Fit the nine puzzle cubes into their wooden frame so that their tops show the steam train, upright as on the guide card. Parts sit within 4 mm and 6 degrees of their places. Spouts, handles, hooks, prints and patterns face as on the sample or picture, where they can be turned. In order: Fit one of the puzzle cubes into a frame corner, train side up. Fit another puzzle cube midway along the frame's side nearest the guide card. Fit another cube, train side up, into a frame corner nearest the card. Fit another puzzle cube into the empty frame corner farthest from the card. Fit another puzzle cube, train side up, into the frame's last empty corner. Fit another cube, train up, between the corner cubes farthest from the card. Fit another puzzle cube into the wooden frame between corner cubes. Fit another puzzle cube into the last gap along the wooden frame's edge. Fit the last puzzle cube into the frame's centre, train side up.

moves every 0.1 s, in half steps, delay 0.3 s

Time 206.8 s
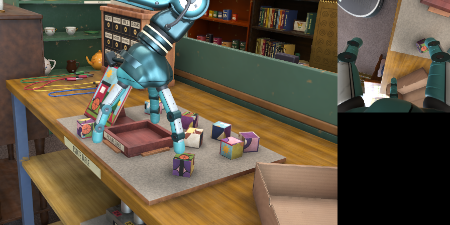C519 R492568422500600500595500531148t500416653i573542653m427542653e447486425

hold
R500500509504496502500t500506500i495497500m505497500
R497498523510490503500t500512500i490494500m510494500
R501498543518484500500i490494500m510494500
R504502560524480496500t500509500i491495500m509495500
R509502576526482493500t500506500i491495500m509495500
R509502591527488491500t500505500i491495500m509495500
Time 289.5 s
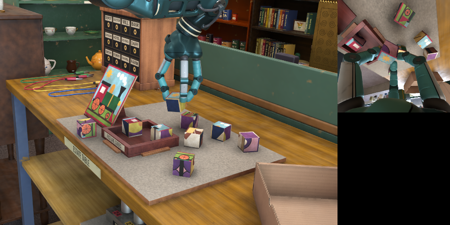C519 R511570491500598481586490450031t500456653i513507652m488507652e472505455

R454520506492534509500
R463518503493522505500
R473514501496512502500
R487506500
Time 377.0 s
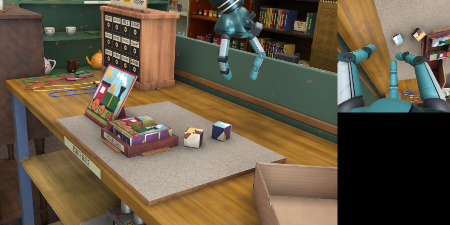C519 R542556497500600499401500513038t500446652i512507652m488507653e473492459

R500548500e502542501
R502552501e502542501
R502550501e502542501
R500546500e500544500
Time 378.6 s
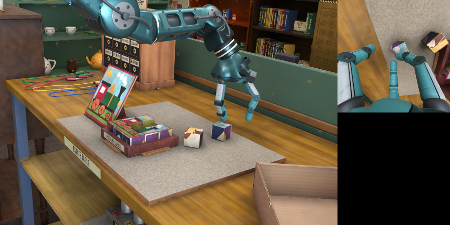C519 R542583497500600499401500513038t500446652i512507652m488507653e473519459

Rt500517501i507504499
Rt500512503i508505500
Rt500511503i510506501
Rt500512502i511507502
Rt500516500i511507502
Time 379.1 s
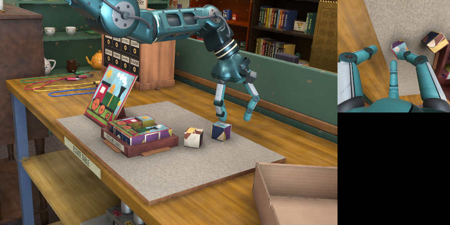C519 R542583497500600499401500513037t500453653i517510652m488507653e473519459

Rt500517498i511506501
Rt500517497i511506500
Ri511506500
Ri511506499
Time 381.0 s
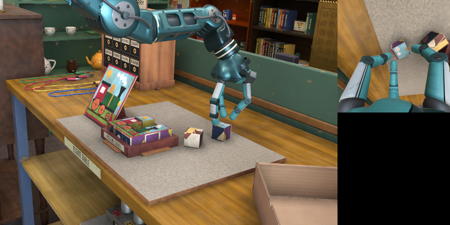C519 R542583497500600499401500513038t500486653i547527653m488507653e473519459

R498526499
R500522500
R500518500
hold
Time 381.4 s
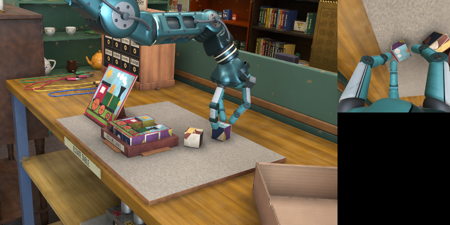C519 R542586497500600500401500513038t500486653i547527653m488507653e473519459

hold
hold
hold
Ri493496500
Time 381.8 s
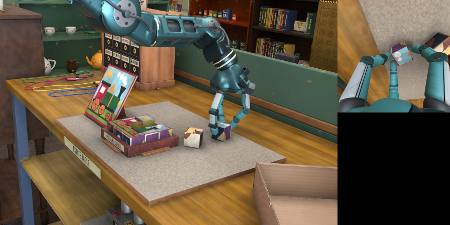C519 R542589497500600500401500513038t500486653i547527653m488507653e473518459

hold
Ri493496500
Ri494496500
Ri494497500
Ri494496500
Ri494496499m500500499
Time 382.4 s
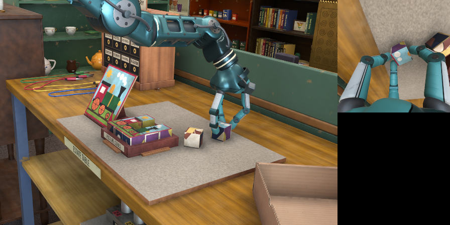C519 R542589497500600500401500513034t500486653i541524653m488507653e473518459

Rt500501499
hold
Rt500502499
hold
Rm501499500
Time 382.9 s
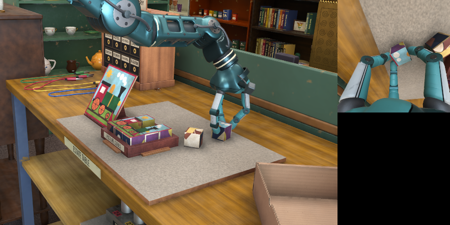C519 R542589497500600500401500513032t500486652i538522653m487507652e473518459

R500498500
R500486500
R497470497500502500500
R483462496500504500500
R460462492500508500500
R428466490499514502500
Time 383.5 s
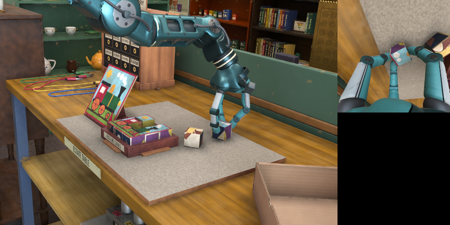C519 R542588497500600500401500513032t500486652i538522653m488507653e473519459

R406468484499520502500
R395472483497522500500
R392474483497524500500
R393478484497524500500
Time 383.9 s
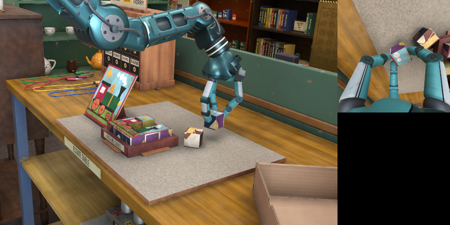C519 R534581495500600500402500519032t500486652i538522653m488507653e466527456

R399482484499522502500
R418492486499516502500
R441502490499512502500
R470514496
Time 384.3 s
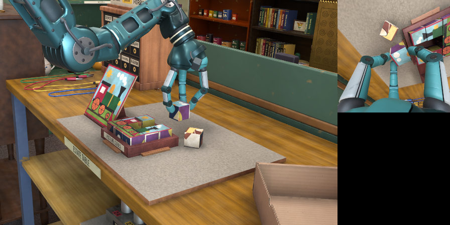C519 R512575492501600500406501535032t500486652i538522653m488507653e452537452

R491520498
R502514501
R502506501
hold
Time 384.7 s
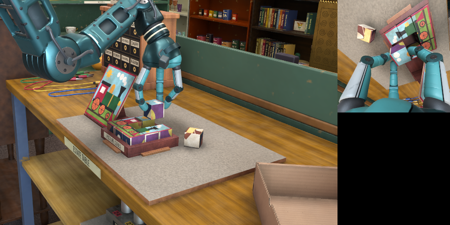C519 R498575490501600499410501544032t500486652i538522653m488507653e444541449

hold
hold
hold
hold
R500502500
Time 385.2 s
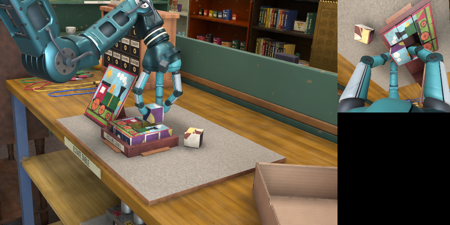C519 R498577490500600499410501543032t500486652i538522653m488507653e444541448

R500504500502500501500
R498506499
R501508498
R500514500
R500520500
R498526499
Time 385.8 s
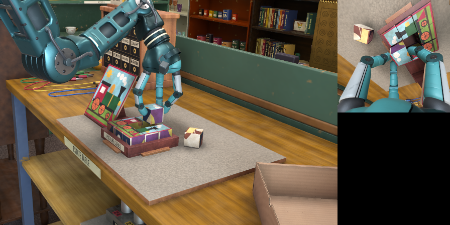C519 R498578490500600500410500543032t500486652i538522653m488507653e444541448

R498528499
R500526500
R500524500
R500520500
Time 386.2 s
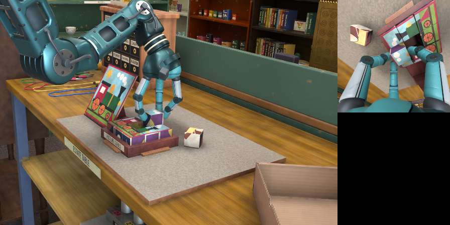C519 R498582490500600500410500543032t500486652i538522653m488507653e443541447

R502514501
R503506503
R503502503
R503500503
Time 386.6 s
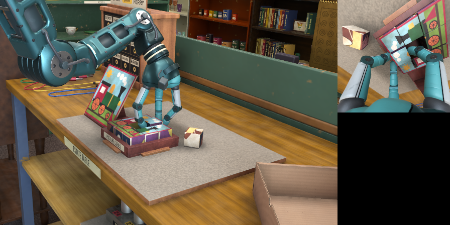C519 R498587490500600500410500544032t500486652i538522653m488507653e443542446

hold
hold
hold
Rt500500501i507504501
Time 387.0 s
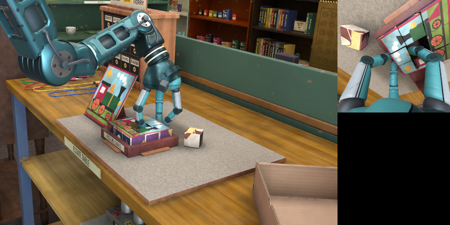C519 R499588490500600500410500543032t500486652i539522653m488507653e443542447

hold
Rt500499501i507504500
Ri505503499
Rt500500499
Ri501501499
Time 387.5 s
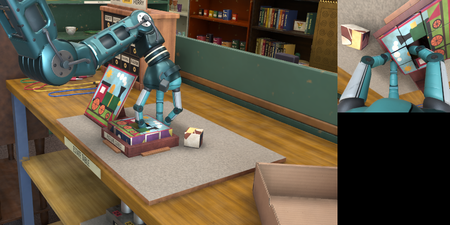C519 R499588490500600500410500543035t500486653i543525654m488507652e443542447

hold
hold
hold
R501486498
R504472498500502500500
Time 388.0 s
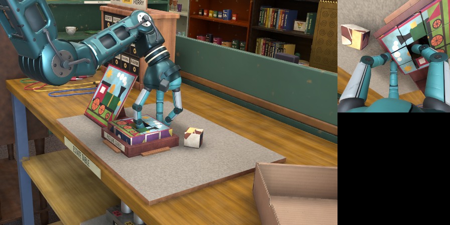C519 R499588490500600500410500543038t500486652i547527652m488507652e443542447

R514462493500508500500
R525460482500514500500
R542468465500524500500
R559482451500532500500
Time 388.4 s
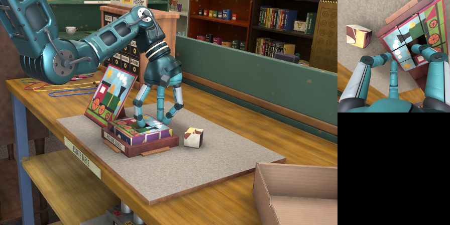C519 R500584490500600500410500544038t500486652i547527652m488507652e444541447

R565494444500536500500
R562500447500534500500
R549508460500526500500
R533514473500516500500
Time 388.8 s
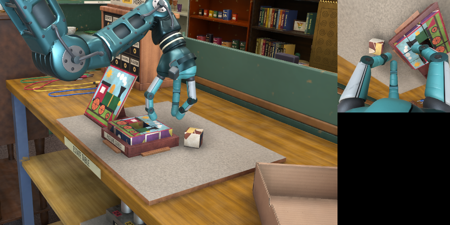C519 R510579482500600500420500561038t500486652i547527652m488507652e449539448

R516520487498508499500
R505520497
R500514500
R498506499500500500500
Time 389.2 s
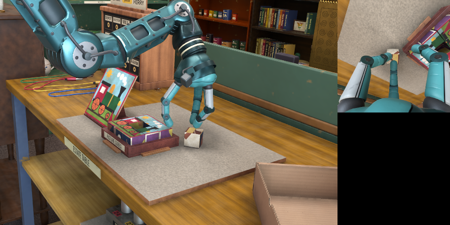C519 R519581474499600500432499573038t500486652i547527652m488507652e456537447

R500500500
hold
hold
hold
Ri488493500m493504499
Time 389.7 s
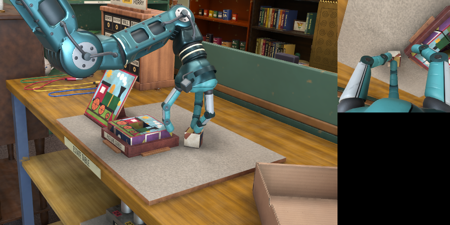C519 R519583474500600500432500573038t500486652i547527652m488507652e456537446

Ri493496503m493504500
Ri494496503m492505500
Ri494496503m490506502
Ri491495501m489506501
Ri489494500m489506501
Ri489493499m489506500
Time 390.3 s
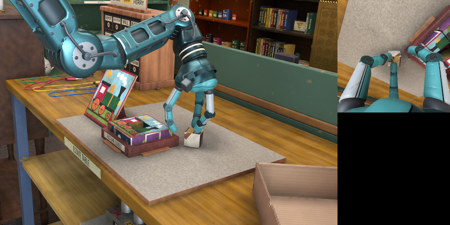C519 R519583474500600500432500573037t500486652i540523655m482510652e456537447

Ri489494499m489506500
Ri489494499m489507500
Ri489494498m488507499
Ri489494498m489506499
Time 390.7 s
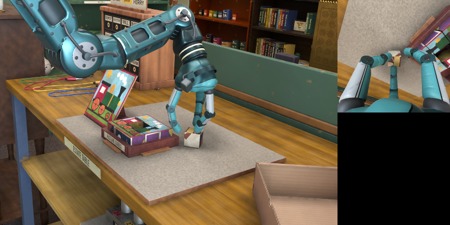C519 R519583474500600500432500573038t500486652i530517655m470517653e456537447

Ri492495498
hold
hold
hold
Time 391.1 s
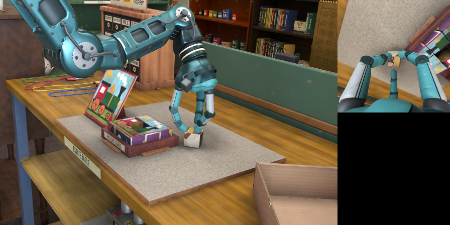C519 R519583474500600500432500573039t500486652i517510654m457525653e456537447

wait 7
R499506502500502500500
R499514502500504500500
R499522502
R499524502
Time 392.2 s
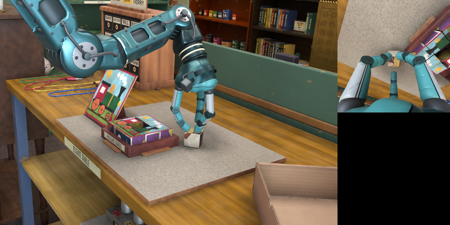C519 R519583474500600500432500573038t500486652i513507653m454527652e456537447

R498522499
R500518500
R500510500
hold
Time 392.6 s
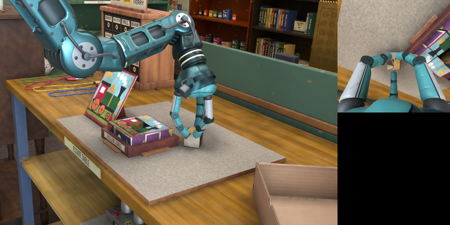C519 R519587475500600500433500575038t500486652i513507653m454527652e456537447

hold
Rm506496500
hold
hold
Rm505497500
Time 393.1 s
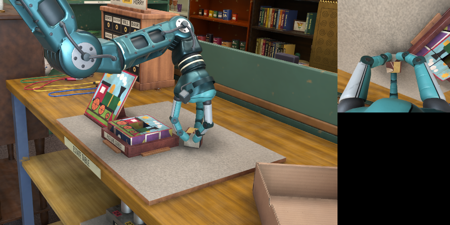C519 R519589475500600500433500575038t500486652i513507653m454527652e456537446

Rm505497500
hold
Rm505497501
Rt500500501i499499500
hold
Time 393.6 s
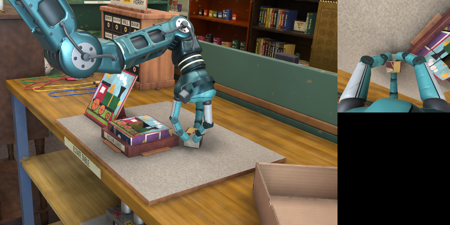C519 R519589475500600500433500575033t500486652i513507653m461523652e456537446

Ri498499499
Rt500501500m504498499
Ri497498498
R500500500
R500488500
R500476500501506498500
R501476498507522498500
R501486498514538496500
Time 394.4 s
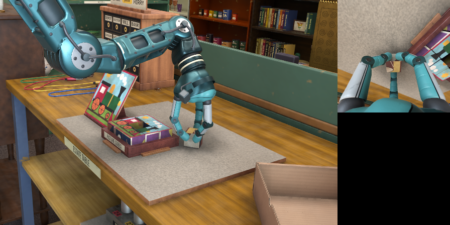C519 R519589475500600500433500575032t500486653i512507652m461522653e456537446

R506492499522550495500
R509498502528556492500
R513502503530558492500
R512506505529558493500
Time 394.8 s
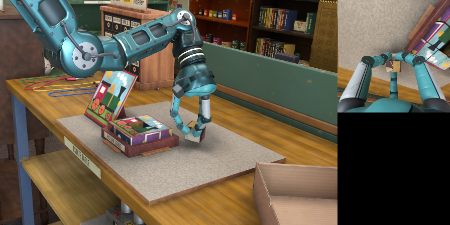C519 R519585475503600507449496586032t500486653i512507652m461522653e456537446

R513506506529558493500
R515506507529560493500
R518506507529560496500
R519506505528560497500
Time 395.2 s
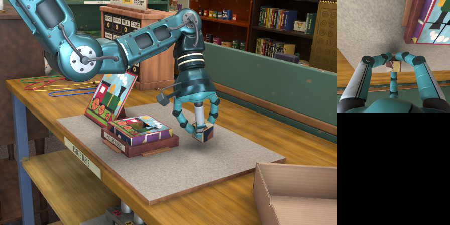C519 R522586476515596524488478597032t500486653i512507652m461522653e457538443

R517504504527560499500
R516504503527560499500
R516502503524560502500
R514502502525562505500
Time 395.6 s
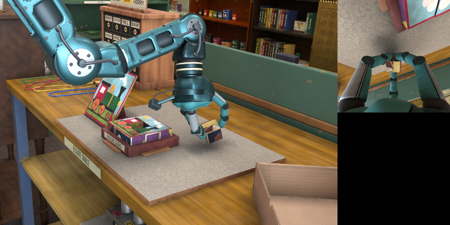C519 R526587478531589533527458586032t500486653i512507652m461522653e457539440

R514500499524564509500
R511502496522562511500
R508500496518562513500
R507502495517562517500
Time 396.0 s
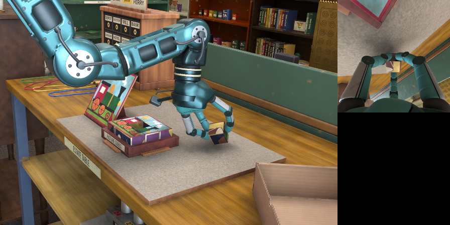C519 R529587478545584532562446557032t500486653i512507652m461522653e457539439

R504500495515562520500
R501498493513562522500
R496496492512560526500
R494496492511560527500
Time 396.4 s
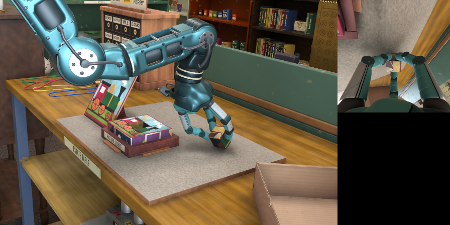C519 R531588477548585522584449516032t500486653i512507652m461522653e459538438

R491494492508558530500
R489494491507558532500
R488490490503558534500
R485492490502556535500
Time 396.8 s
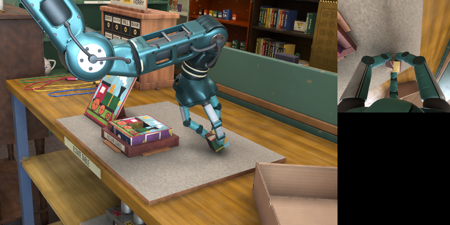C519 R530587475538592510590466473032t500486653i512507652m461522653e463536438

R489494491502554535500
R492498491502554533500
R495504493501546524500
R497512497502536517500
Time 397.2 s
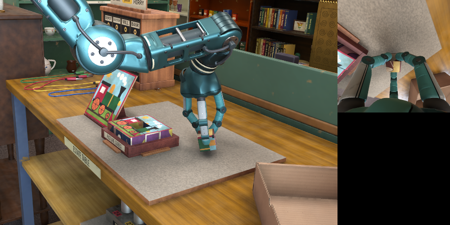C519 R526586473516599501577488437032t500486653i512507652m461522653e469533438

R500518500501520508500
R500520500
R500514500
R500506500
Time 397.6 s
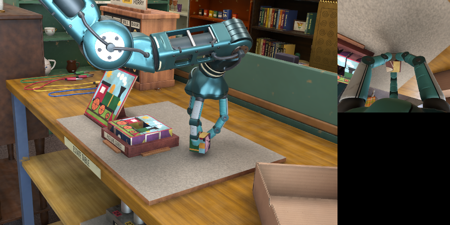C519 R525587472499600499555500416032t500486653i512507652m461522653e473530436

hold
hold
hold
hold
hold
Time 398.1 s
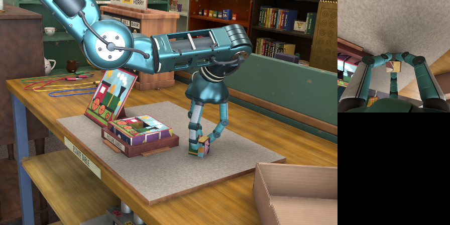C519 R525590472499600499554500416031t500486653i512507652m461522653e473530436

Rt500500499i501500501m493504501
Rt500500498
Rt500499498i501501501m493504500
Rt500500499m495503499
Rt500500501m498501499
Ri500500499
hold
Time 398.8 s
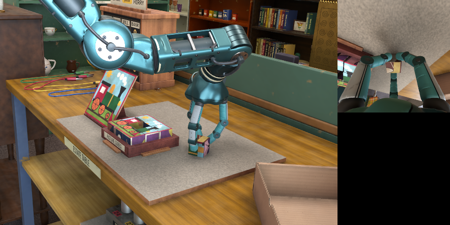C519 R525590472499600499554500416037t500486651i513507653m455526654e473530436

hold
hold
R502486501
R502472501501502498500
R502470501505514497500
